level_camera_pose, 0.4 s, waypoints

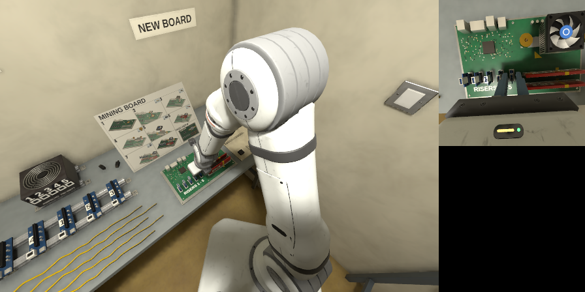R -89 642 378, -20 95 24, 77 0 64, 17. Base. Head 11 51. Camera 694, 0 78 63, 100 0 0
R478661345480595524577500564017 B500500500 E500500

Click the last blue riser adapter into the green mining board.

R478655345480595524577500564017
